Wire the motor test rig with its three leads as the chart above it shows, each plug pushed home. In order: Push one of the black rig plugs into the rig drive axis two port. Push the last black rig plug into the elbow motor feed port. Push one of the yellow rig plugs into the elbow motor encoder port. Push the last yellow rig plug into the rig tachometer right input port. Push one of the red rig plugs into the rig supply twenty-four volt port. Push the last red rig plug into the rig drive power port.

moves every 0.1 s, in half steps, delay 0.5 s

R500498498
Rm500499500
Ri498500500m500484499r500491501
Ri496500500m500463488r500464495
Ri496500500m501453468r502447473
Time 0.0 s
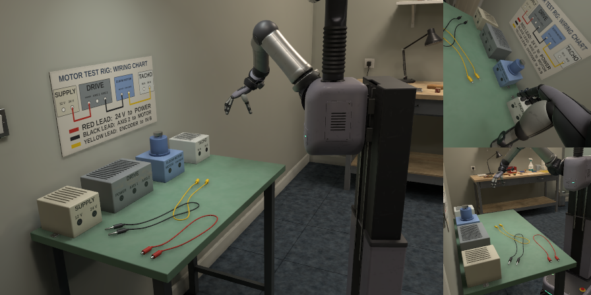C518 R517601689500600500400500508080t513490603i518589604m503590605r489590602e539519627

Ri497500500m502465463r502458456
Rm501485474
hold
Rm500499495r500499494
Rm500500496r500500496
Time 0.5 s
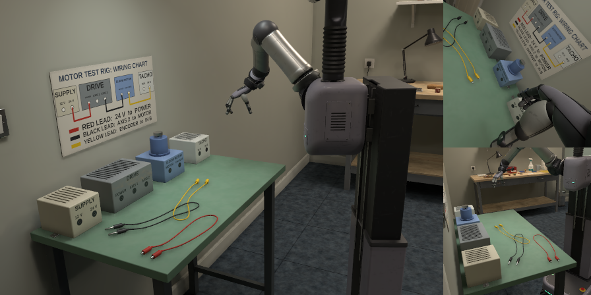C518 R517601689500600500400500508068t513490603i514589604m504552592r489552595e539519627

B502503496
B509510487
B518520475
B526530463
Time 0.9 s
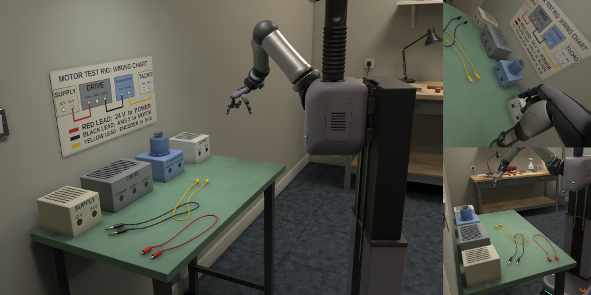C518 R517601689500600500400500508060t513489603i513589604m505537566r491533559e539519627

B533538453
B539543445
B543546440
B544547438
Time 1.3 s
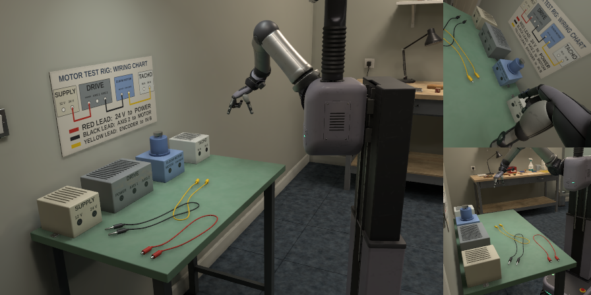C518 R519602689500600499401500511061t513489603i513589604m505537563r491534556e538519625

B543546440
B539543444
B534538451
B528531460
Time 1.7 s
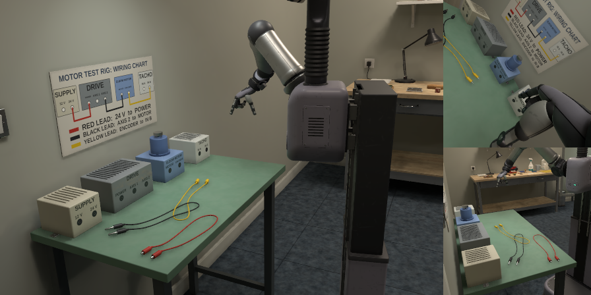C518 R521601683500600500403500524061t513489603i513589604m505537563r491534556e534519620

B520523472
B510513484
hold
hold
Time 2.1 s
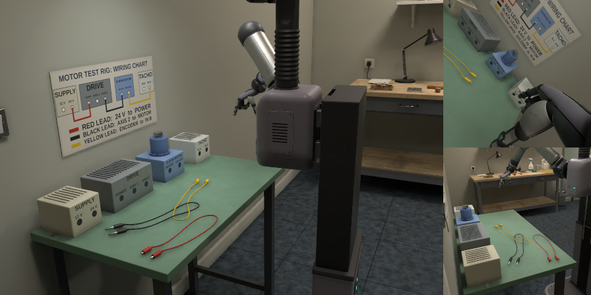C518 R524601676500600500409500542061t513489603i513589604m505537563r491534556e524519611

hold
hold
hold
hold
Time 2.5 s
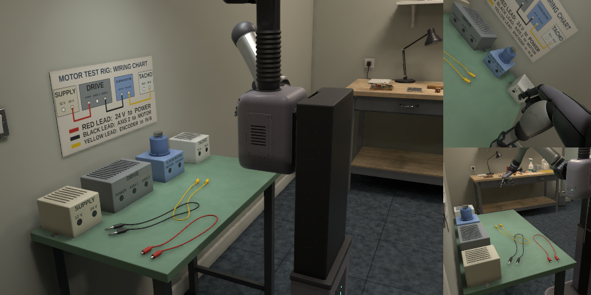C518 R525601674500600500412500547061t513489603i513589604m505537563r491534556e522519609

hold
hold
R484506480498502502500t500504501i500497501
R464512457493506505500t500512501i500489501
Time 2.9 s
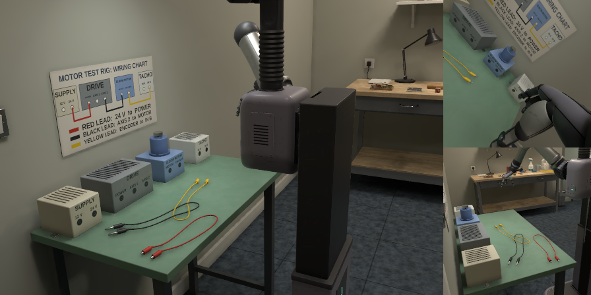C518 R525602674500600500412500547061t513489603i513589604m505537563r491534556e522519609

R441522432488510508500t500512501
R428526417484512509500t500512500i500487500
R422532409481514510500t500511500i500488500
R420534407481514510500t500512500i500487500
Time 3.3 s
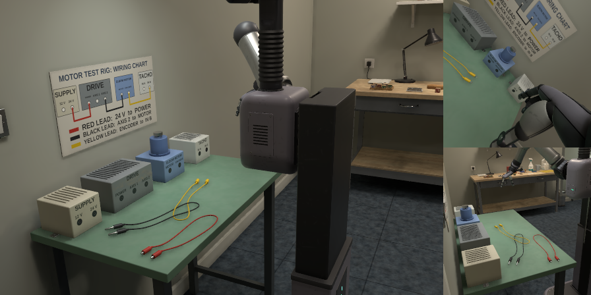C518 R525602674500600500412500547060t513490603i513589604m505537563r491534556e522519609

R420536407483514513500t500513500i500488500
R421536405483514513500t500510500i500493500
R419536404483514513500t500507500i500495500
R421536405483514513500t500502500i500496500
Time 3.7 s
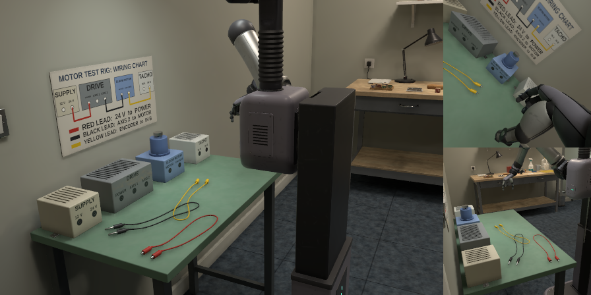C518 R514606661495599491415500553036t513506605i513572605m505537563r491534556e516517602

R421536405483514513500t500502499r500500499
R421538405482514515500t501514496i501485496m500500498r500500498
R421540405484514515500t500505499i500495499m500500499r500500499
R421542405484514515500t501512497i501489497m500500498r500500498
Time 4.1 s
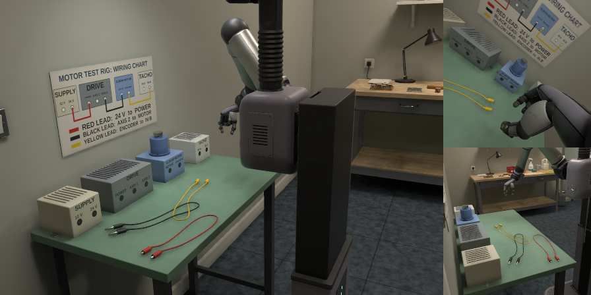C518 R500613645486597482420500560017t513518605i513561605m505537563r491534556e510515594

R423542405484514515500t499493502i499508502m500500501r500500501
R423544405484512515500t499493502
R422544407486514515500
R422544407486514515500
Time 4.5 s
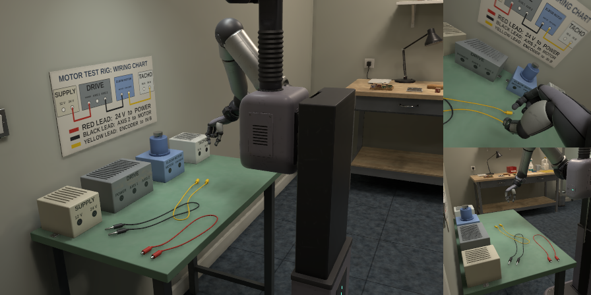C518 R486619628477594474425500567003t513527603i514550603m505537561r491534555e506516589

R423546405486514515500i500501500e457540482
R423548405486514515500e459544489
R422548407488514518500e464548504
R424548407488514518500e463554502
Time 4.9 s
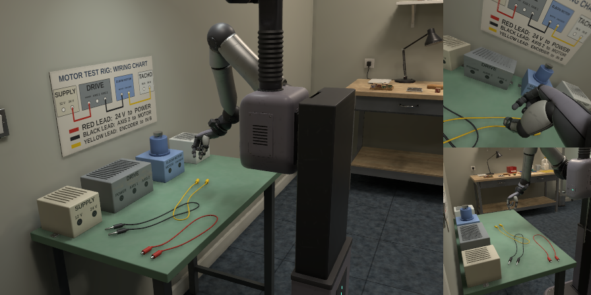C518 R472627612467589468431500572012t512522604i513557605m505537562r491534555e499520585

R424548407488514518500e463562510
R424550407488514516500e464570515
R424550407488514516500e464576513
R424552407488514516500e465586509
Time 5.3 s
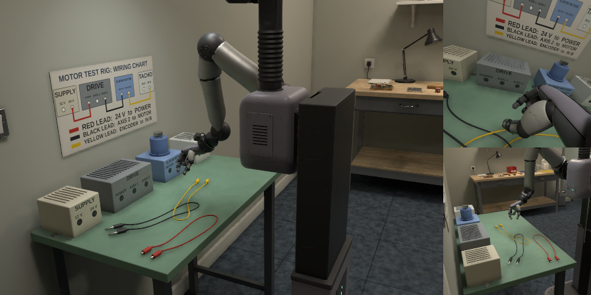C518 R458635596456583464437500578014t512521605i513558605m505537562r491534556e491528582

R424552407490512518500e466592498
R428550410490512518500e470596497
R439542423491510514500e478586497
R454532441493510511500e486570499
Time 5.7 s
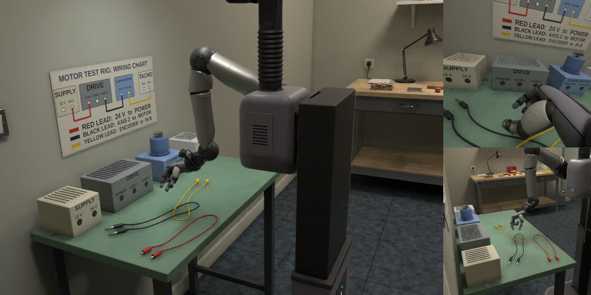C518 R445643580446575463444500583014t512521605i513558605m505537562r491534556e485539584

R473520465496506507500e492546498
R487508483e497522497
Re498506498
hold
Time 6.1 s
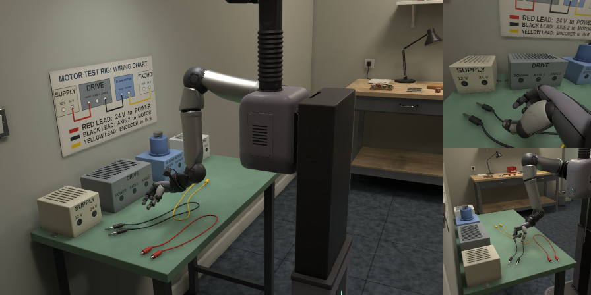C518 R432652565436567463450500587014t512521605i513558605m505537562r491534556e480555584

hold
hold
R484510488e499518504
R466520478e499536506
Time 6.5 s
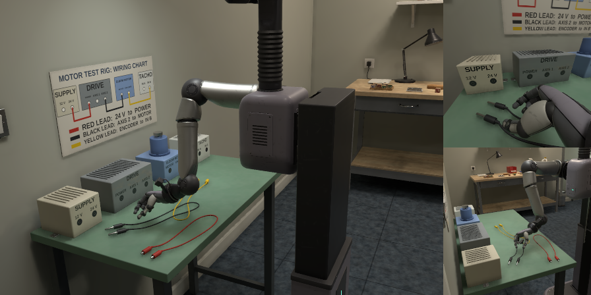C518 R428654561433565464452500588014t512521605i513558605m505537562r491534556e479560583

R451532471e495550497
R447534470500498500500
R459534474e500556500
R471534481e503552505
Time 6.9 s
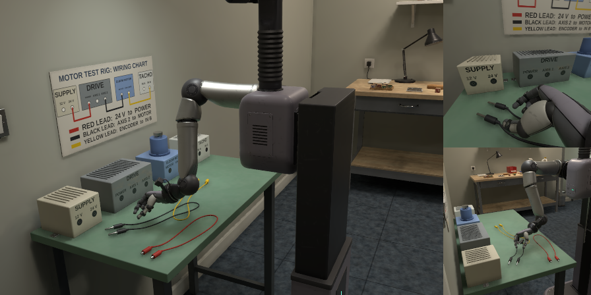C518 R428655561433564463452500588014t512521605i513558605m505537562r491534556e479561583

R484534490
R491530494
R495522495
hold
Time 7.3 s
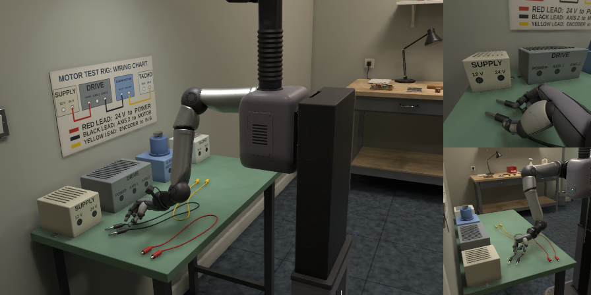C518 R420660556433564463452500588014t512521605i513558605m505537562r491534556e478567583

hold
Ri499500500
hold
Rt497499500
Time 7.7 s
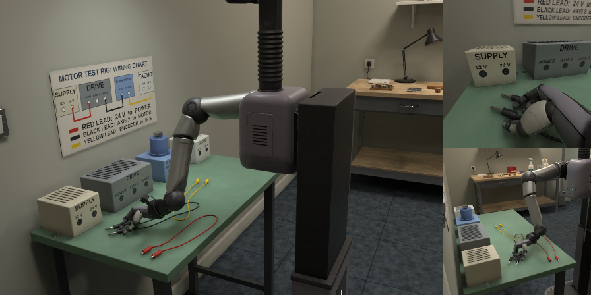C518 R417665554433564463451500587013t514521605i513558605m505537562r491534556e479576582

hold
R500502498
Rt498505500i499496500
hold
Ri500495500
Rt499505500i500494500
Rt499505500i500494500
Rt499505500i500494500
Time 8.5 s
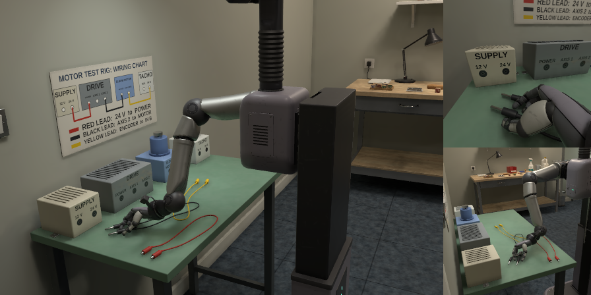C518 R417665554433564463451500587013t514521605i513558605m505537562r491534556e479576582

Rt499506500i501493500
Rt499502499i500495499
R501504496t499508498i501490497r500500499
Rt500513496i502485495m500500497r500500498
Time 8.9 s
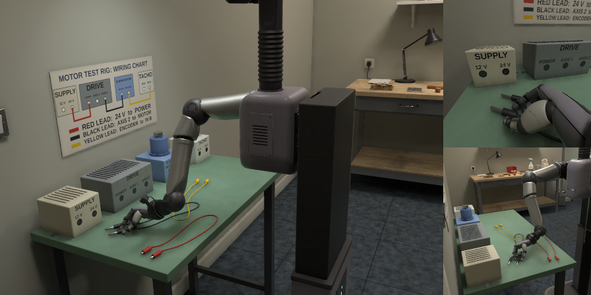C518 R417665555433564463451499587006t514526605i513554606m505536562r491534556e479576583

Rt500516495i502484494r500500497
hold
Rm500500497r500500498
Rr500500498
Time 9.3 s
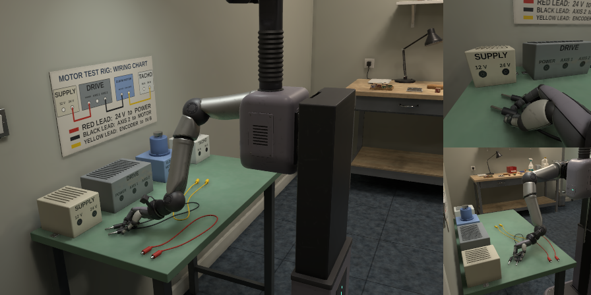C518 R417665555433564463451499587003t514528605i513552607m505537562r491534556e479576583

hold
Rm500500497r500500498
hold
Rr500501498
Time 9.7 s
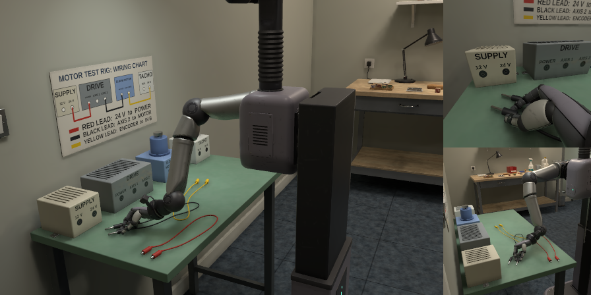C518 R417665555433564463451500587002t514529605i513550606m505537558r491534552e479576583

R501500496m500500498r500501498
R503484497
R504466501500502500500
R511454517500508500500t500513496i502487496m500501498r500501499
R520452537500518500500t501510497i502490497m500501499
R533458565500532500500t501509498i502491498m500500501r500501500
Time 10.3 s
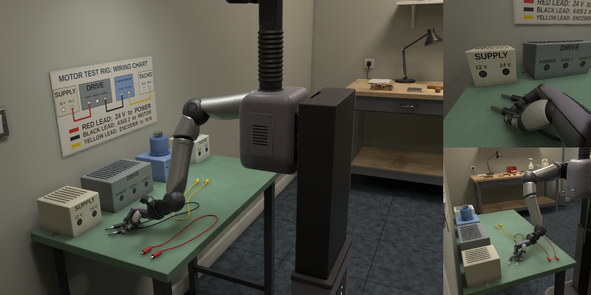C518 R417665555433564463451500587002t514529605i513550606m505537555r491535549e479576583

R542462587500542500500m500499502r500500501
R551468601500548500500i501490497m500499502
R554472608500550500500t501510497i501489496
R554476608500552500500t501512496i501488496
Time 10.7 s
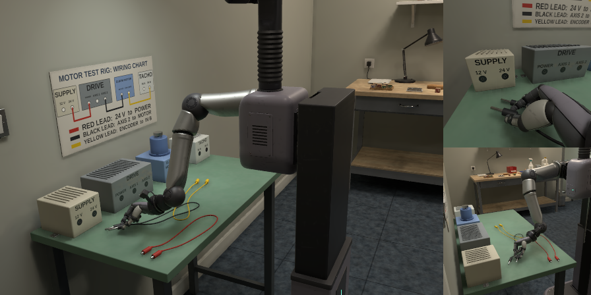C518 R418659557432564466455500589002t513529605i513550606m505538553r491535548e479570585

R553480610500552500500t502513496i502487496m500501499r500500499
R553484610502554500500t502514495i502486495m500501498
R553490610502554500500t502515495i503484495r500501499
R553494610500554500500
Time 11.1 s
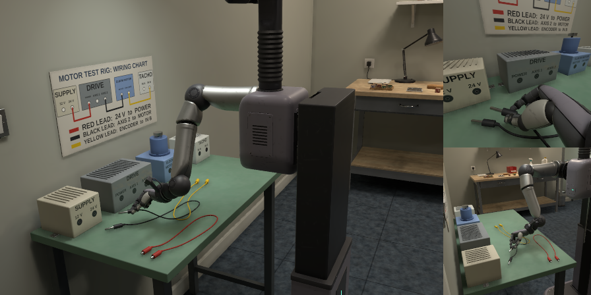C518 R426653574425564484480500598002t513529606i513550606m505537555r491536548e481565592

R551498610500552500500t501513496i502486496
R546502605500550500500t501510497i501490496
R538506595502544500500t501508498i501491497m500500501r500499501
R515512573502532500500m500499502
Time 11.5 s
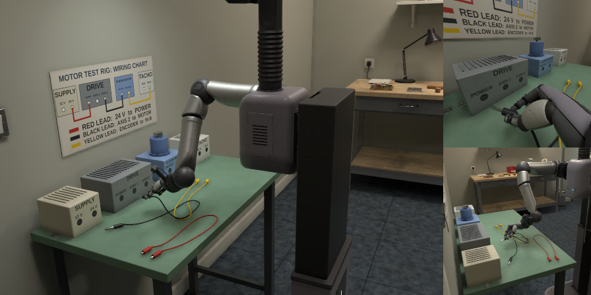C518 R435650594424564508511500599002t514529605i513550606m505538553r491536548e486563601

R489520551r500499502
R470524532m500500502
R464524523
R475516513t501510497m500500501
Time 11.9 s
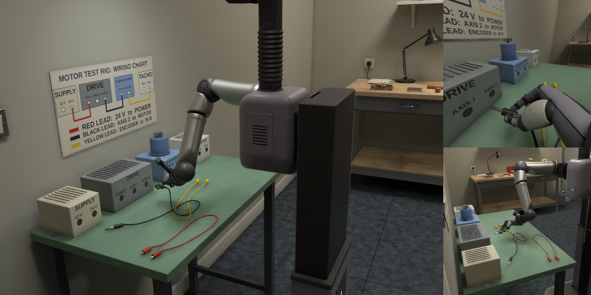C518 R443651613429564530539500592002t514529605i513550606m505538553r491536548e491563608

Rt501509497
hold
R500498498500500500500
hold
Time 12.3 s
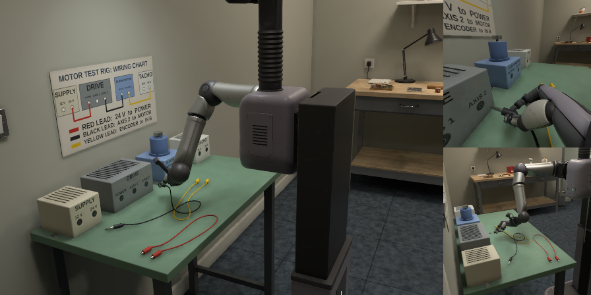C518 R440655621432564536546500589002t514529606i514550606m505537556r491535549e491567608

R500498498
R494498499500502500500
R485496503498504498500
R478496505498504498500
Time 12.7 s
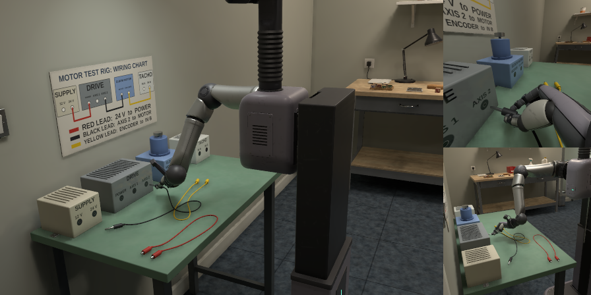C518 R438656622432564536546500589002t514529605i514551606m505537556r491535549e490568608

R478496507
R482498508
R486498507
R489498504
R494498501
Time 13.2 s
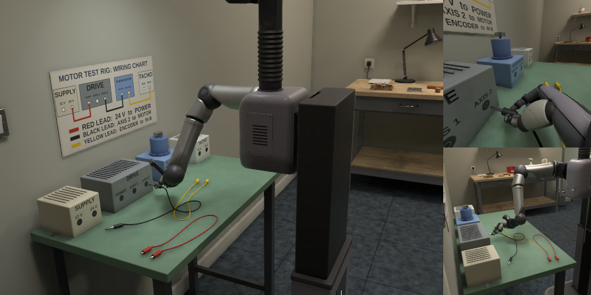C518 R436656622433565536548500588002t514529605i514551606m505537556r491535549e490569607

hold
hold
hold
hold
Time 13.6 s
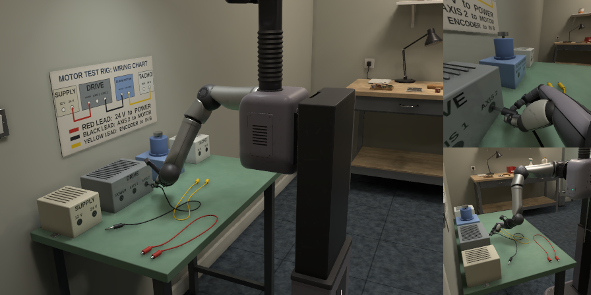C518 R433656624433565536548500588002t514529605i514551606m505537556r491535549e489569607

hold
hold
R501496496
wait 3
R502498498t500510497i501489496
R500498500t501514496i502485495m500500499
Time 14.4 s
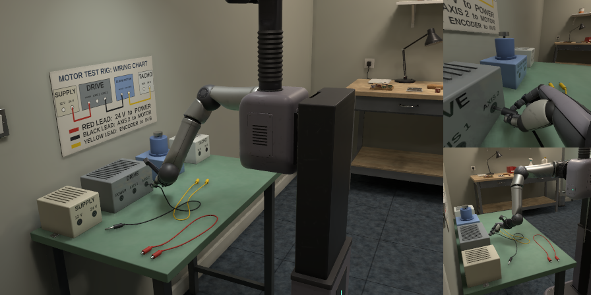C518 R433656624433565536548500588002t514529605i514551606m505537556r491535549e489569607

R495498503t501516495i502483494m500500498r500500499
R486498507r500501498
R482498506m500501498
R480498506t502516494i503484494
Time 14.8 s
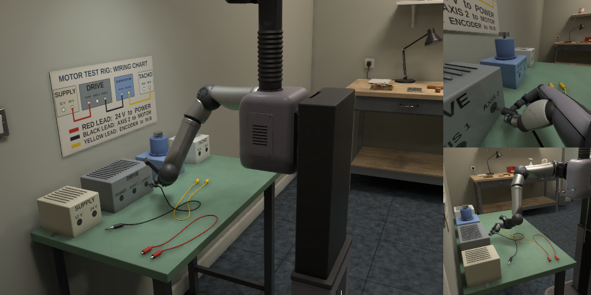C518 R433655624433565536548500588002t514529605i514551606m505537556r491535549e489569607

R478498505t503519493i504481492r500500499
R476500505t503522492i504478491m500500499
R476498505t503524490i505475489
R474498507t504526488i505473487
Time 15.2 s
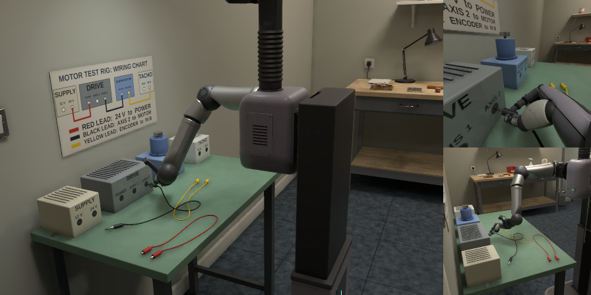C518 R432655625433565536548500588002t513529605i513550606m505537554r491536548e489570606

R471498510t505528487i506470484
R469498512t506528486i506468483
Ri507469484
R481500504
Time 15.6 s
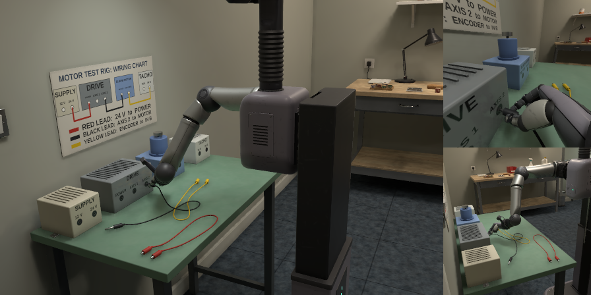C518 R429655625434565537548500588001t512531605i513551606m505538553r491536547e489571605

hold
hold
hold
R492498498
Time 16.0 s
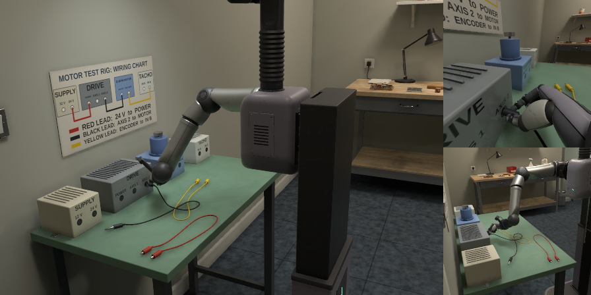C518 R427655627434565537548500587001t512531605i513550606m505538553r491536547e488571605

R498498498t506521491i505476489
R500498498t502508498i502491498
R498496498t500499500i500501500
Rt499498500i500502500
Rt499497499i499502499
